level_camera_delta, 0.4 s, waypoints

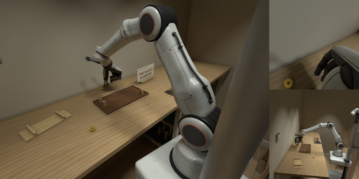R -192 419 908, -14 99 5, 35 1 94, 20, tips 24 37 155, 24 96 156, 9 62 105, -14 57 94, -30 56 84. Base. Camera 1264, -1 46 89, 100 2 0

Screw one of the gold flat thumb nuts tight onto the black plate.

R434520506502514502501t500500500i500500500m500500501r500500500l500500500 B500500500
